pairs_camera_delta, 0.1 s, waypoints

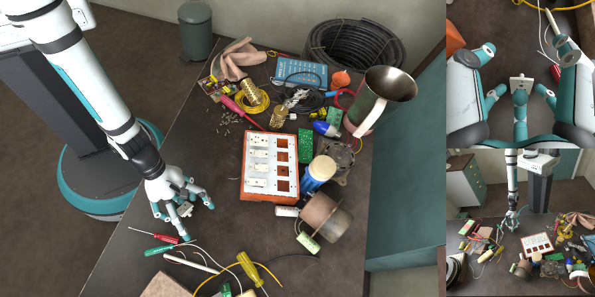R -103 161 693, 39 72 58, -91 21 35, 74, tips 0 -76 147, 85 -28 146, 22 30 147, 12 -17 93, -35 -11 147. Camera 723, 2 -49 -87

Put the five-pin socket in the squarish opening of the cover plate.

position x=-6 y=-2 z=+5 rotation rx=-19.1 ry=+20.0 rz=-8.7 grip=+1 thumb thumb_x=+0 thumb_y=+0 thumb_z=+0 index index_x=-6 index_y=+2 index_z=+1 middle middle_x=+0 middle_y=+0 middle_z=+0 ring ring_x=+0 ring_y=+0 ring_z=+0 little little_x=+1 little_y=+0 little_z=+0
